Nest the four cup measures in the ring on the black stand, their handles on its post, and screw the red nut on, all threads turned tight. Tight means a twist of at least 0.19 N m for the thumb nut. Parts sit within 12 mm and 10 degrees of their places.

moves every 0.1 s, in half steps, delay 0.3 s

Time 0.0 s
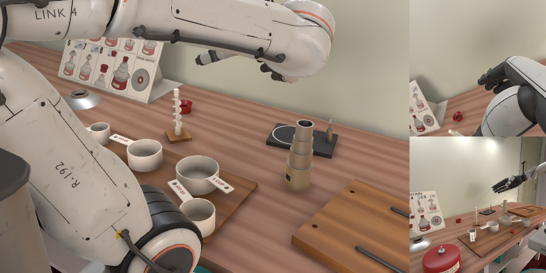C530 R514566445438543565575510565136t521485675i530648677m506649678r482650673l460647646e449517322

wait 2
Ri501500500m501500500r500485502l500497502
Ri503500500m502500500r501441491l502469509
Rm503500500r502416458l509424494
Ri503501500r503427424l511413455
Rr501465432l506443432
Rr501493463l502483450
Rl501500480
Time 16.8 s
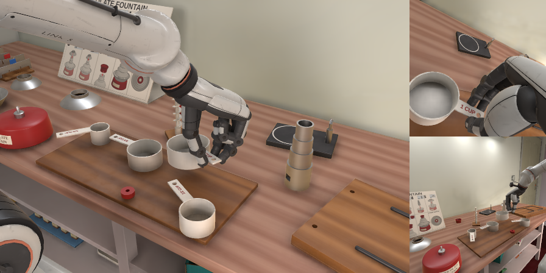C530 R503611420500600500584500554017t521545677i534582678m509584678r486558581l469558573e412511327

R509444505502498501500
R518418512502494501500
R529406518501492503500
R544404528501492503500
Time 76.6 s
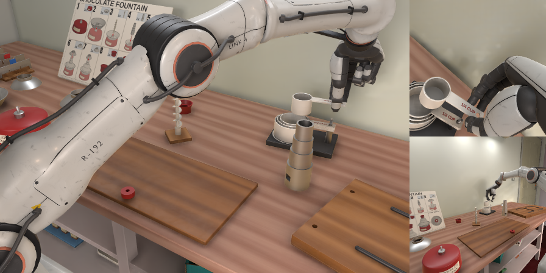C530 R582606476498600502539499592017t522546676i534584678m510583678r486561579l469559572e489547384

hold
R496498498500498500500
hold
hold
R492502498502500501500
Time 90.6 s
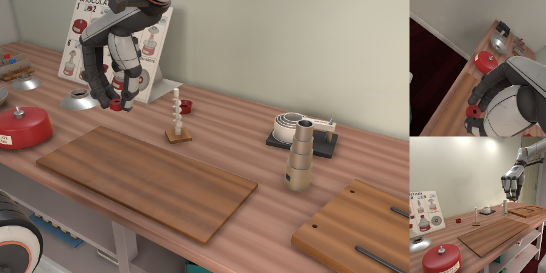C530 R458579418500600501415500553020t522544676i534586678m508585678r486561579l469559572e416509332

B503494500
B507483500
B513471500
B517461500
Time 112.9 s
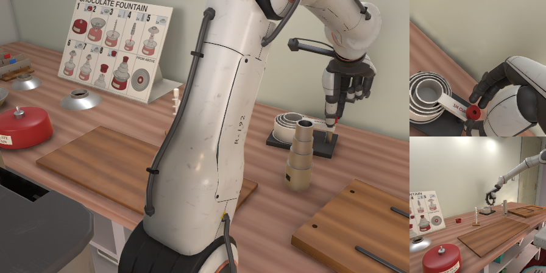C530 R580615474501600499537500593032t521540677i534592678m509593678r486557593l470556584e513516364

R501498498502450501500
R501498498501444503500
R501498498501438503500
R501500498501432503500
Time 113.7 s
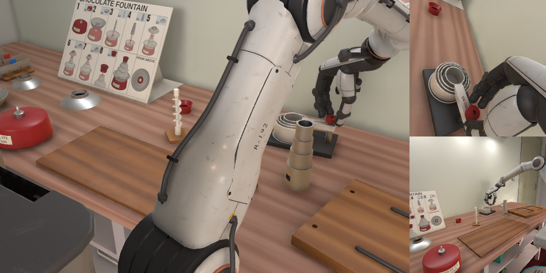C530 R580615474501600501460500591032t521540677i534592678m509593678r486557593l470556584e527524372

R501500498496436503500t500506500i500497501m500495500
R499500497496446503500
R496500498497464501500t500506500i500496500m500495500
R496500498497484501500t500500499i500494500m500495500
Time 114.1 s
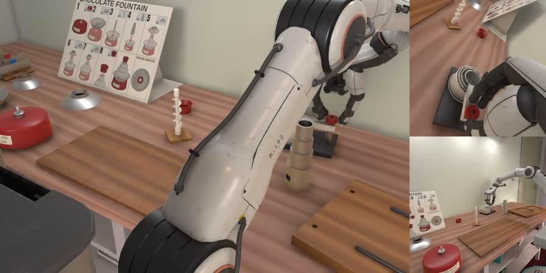C530 R580615474501600502417500556032t521540677i534592678m509593678r486557593l470556584e538539383

Ri500493499m500495500
Ri500499500m500499500
Rt501509499i499499499m500499499
R502500496500510500500t501516497i499497498m500498498r500500496l500500497
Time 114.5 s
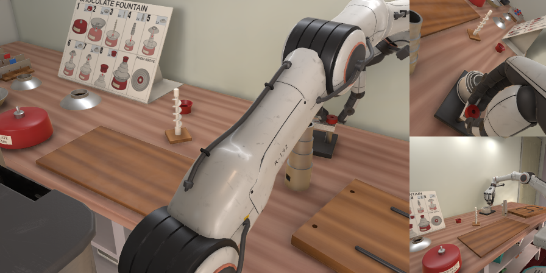C530 R579615474500600501407500537023t521543677i534588679m509587678r486557593l470556584e543550390

R501500498500528500500t502519496i499493498m500495498l501500496
R499498497500546500500t501516496m500494498r500500496l501501496
R498498499500562500500i499492498m500493497r500500496l501501496
R498500499501570498500r500500496
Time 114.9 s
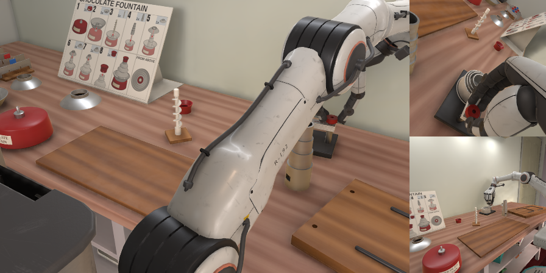C530 R580615474500600500409500542021t521545677i534588678m509587678r486557591l470556583e543549389

R497498496503574499500r500501496l501501497
R497498496504576497500t502515496r500501496l500501497
R499498497504576497500
R498498499502572496500r499501496l500501497
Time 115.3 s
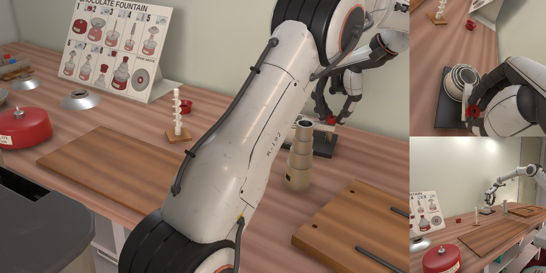C530 R580615474500600499438501578020t521545677i534587678m509586677r486557586l470557578e536535380

R498498499502566496500
R498498499502560496500l500501497
R498498499502552496500r500502498l500501498
R498498499501548498500
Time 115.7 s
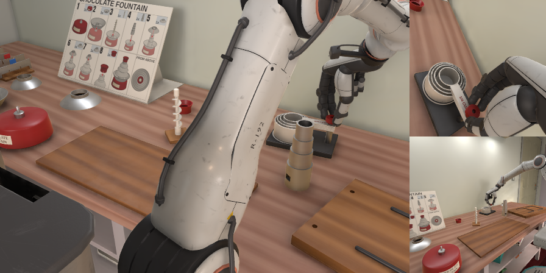C530 R580615474499600499488501599020t521545677i534587678m509586677r486558582l470558575e525523370

R498498499501542498500
R498498499501538498500r499502499
R498498499499536497500
R498498499499534497500
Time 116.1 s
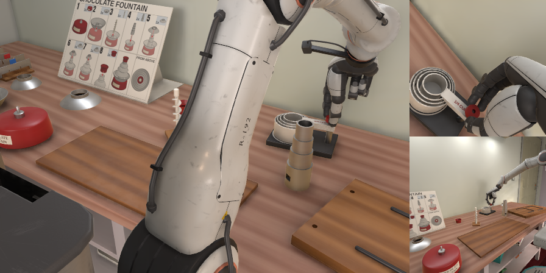C530 R580615474499600500526501597020t522545677i534587678m509586677r486560580l469559572e517517365

R498498499501532498500
R498498499501530498500
R500498500499532497500
R499498502499534497500
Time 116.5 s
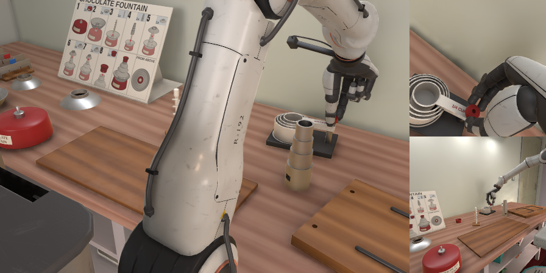C530 R580615474499600500551501586020t522545677i534587678m509586677r485561579l469559572e513516363

R500498500499536497500
R498498499498540499500
R498498499498546499500
R500498500499556497500
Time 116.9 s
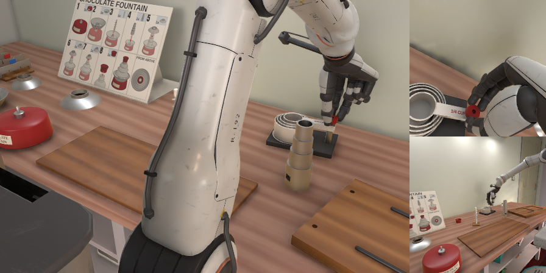C530 R580615474499600500570500571020t521545677i534587678m509586677r485561579l469559572e510515364

R500498500499570497500
R500498500499578497500
R500498500498582499500
R500498500498582499500
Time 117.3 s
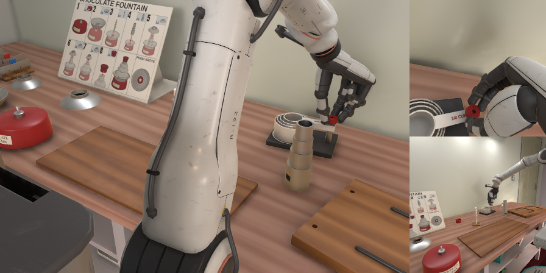C530 R580615474499600501592501539020t521545677i534587678m509586677r485561579l469559572e509516367

R500498500496582498500
R501498498496578498500t501508498i499496499m500497499
R501498498498576499500t500501500i500501500m500499500
R501498498497568501500t500499500m500501500
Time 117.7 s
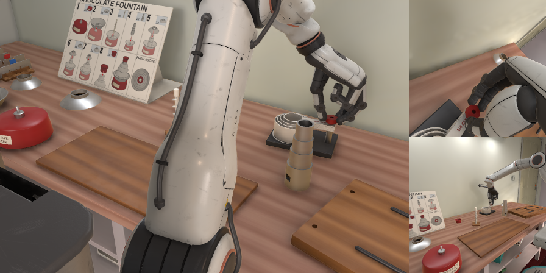C530 R579615474500600501598501479021t521545677i534587678m509586677r485561579l469559572e510523379

R501500498497558501500t500499500i500502500m500502500
R501500498499540502500t501498500i500502500m500502500
R501500498499518502500t501498500i500503500m500503500
Rt501496500i500504500m500505500r500498505l501498504
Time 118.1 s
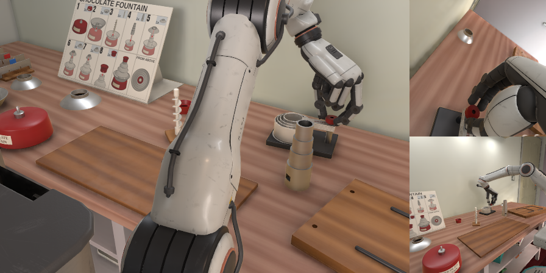C530 R579615474500600501574500432024t520543677i534588678m509588678r485561579l469559572e514536395

R499500497t501498499m500504500l500498504
Rr501497510l500497508
R499498497500488500500r501499506l500499505
R499498497500470500500r500500505l501500505
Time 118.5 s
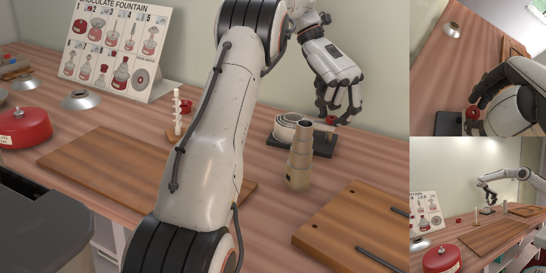C530 R579615474500600500564500423031t521540677i534592678m509592678r485560582l469558574e517543400

R499496497500452500500t500501500r500500503l501500502
R501496498500436500500r500500503l501500502
R499496497503428499500r500500503l500500502
R498496499503424499500r500499502l500500502
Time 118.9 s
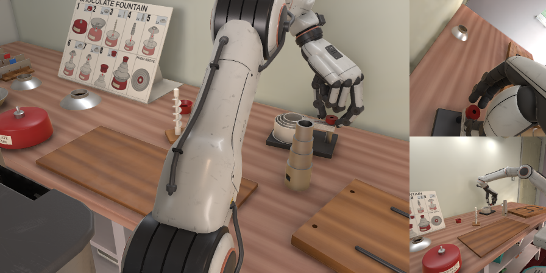C530 R579616474500600499575500434032t522539676i534593678m509593678r486558590l469557581e516539397

R498496499503420499500r500499502
R499496497502418501500l501499501
R499496497502420501500l501499501
R499496497504420500500
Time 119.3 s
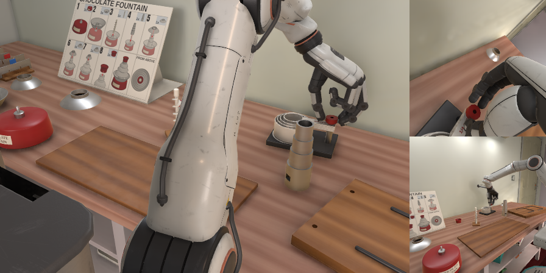C530 R579616474500600499599500483032t522540676i534593678m509593678r486558593l469556583e511526384

R499496497504426500500
R500494496504438500500
R501496498504448500500
R504496497502456501500
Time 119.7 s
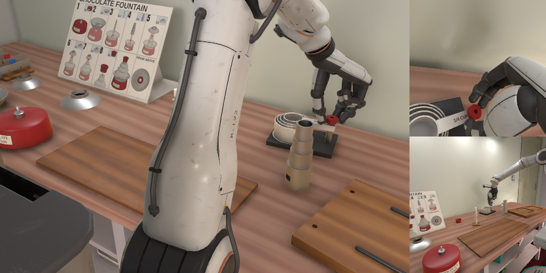C530 R579616474500600499591501542032t522540676i534593678m509593678r486557594l470555584e509517370

R502496496502462501500
R501496498502466501500
R501498498502468501500
R501498498502468501500
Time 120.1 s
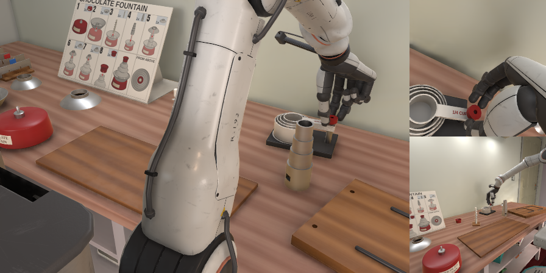C530 R579616474500600499568501573032t522540676i534593678m509593678r486557594l470555584e510515364

R502498496502470501500
R502496496502468501500
R501498498502466501500
R501498498501464503500
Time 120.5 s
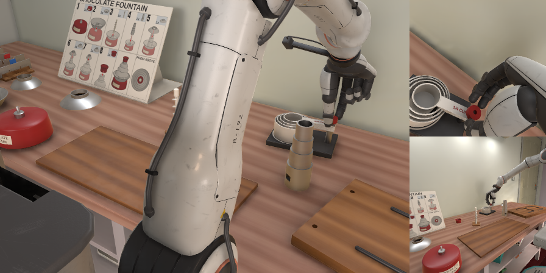C530 R579616474501600499549500587032t522540676i534593678m509593678r486557594l470555584e512515363

R499498497501460503500
R501498498501454503500
R499498497501450503500
R501498498501446503500
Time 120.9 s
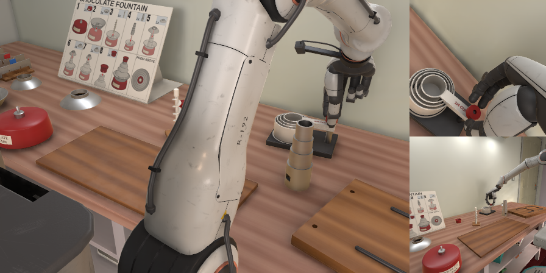C530 R579615474501600499524500597032t522540676i534593678m509593678r486557594l470555584e515517364

R501498498501438503500
R501498498501432503500
R501500498499428502500
R499500497499426502500
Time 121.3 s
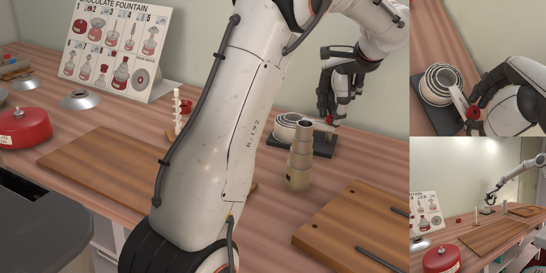C530 R579615474501600500484500599032t522540676i534593678m509593678r486557594l470555584e522520368

R499500497498426504500
R502500496498426504500
R501500498496436503500t500504500i499494500m500495500
R499500497496446503500
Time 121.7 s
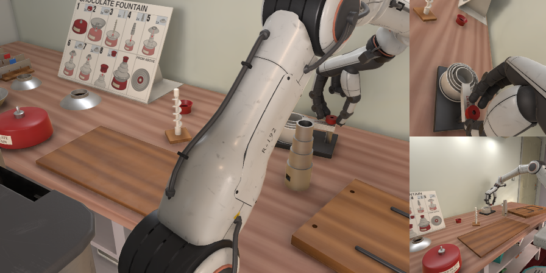C530 R579615474501600501435500576032t522540676i534593678m509593678r486557594l470555584e533530377

R496500498496464503500i500494500m500495500
R497500496497484501500t499498500i500499500m500495500
R499500497m500495500
Rt499500500i500498499m500499500
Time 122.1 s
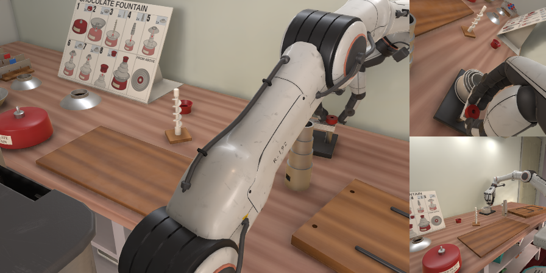C530 R580615474500600502408499540025t522542677i534589679m509589678r486557594l470555584e542546388

Rt500506499i499495499m500498499r500500498l500500499
R500500496498510499500t501512497i499493498m500497497r500500496l501500496
R500500496498528499500t501514497i499493498m499495497r500500496
R499498497500546500500t502514497i499492498m499494498r500500496l501501496
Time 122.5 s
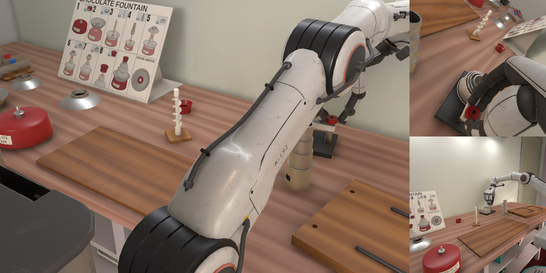C530 R579615474500600501407500537025t521541677i534587678m509586678r486557594l470555584e543550390

R501498498500562500500t503514497m499493498r500500496l501501496
R501498498503572499500r500500496
R499498497503576499500r500501496l500501497
R500498496502576496500r499501496l500501497
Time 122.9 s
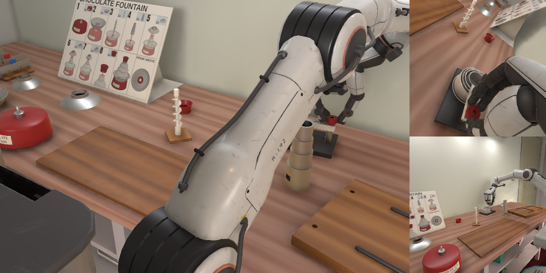C530 R579615474500600499419500559021t520544676i534586678m508586677r486557589l470556580e540543386

R499500497502574496500
R499498497502570496500i498492497m500495498r499501496l500501497
R499498497504566497500
R499500497502560496500
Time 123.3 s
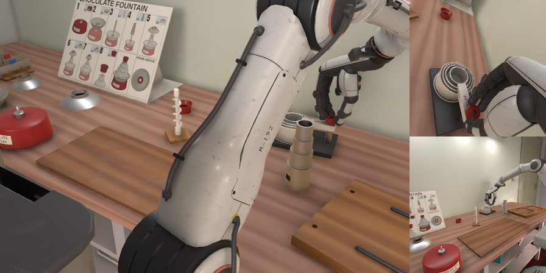C530 R580615474499600499462501592021t521544676i534586678m508585677r486557584l470557576e531528375

R499498497502554496500r500502498l500501498
R499498497502548496500
R499498497501542498500
R499498497499538497500r500502499
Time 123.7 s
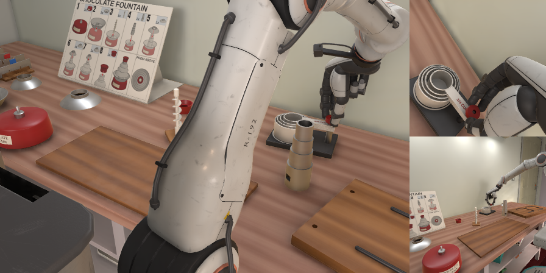C530 R580615474499600500509501600021t521543676i533586678m508586677r486558581l469558573e520519367

R499498497499536497500
R499498497499532497500
R499498497500532500500
R499498497500532500500
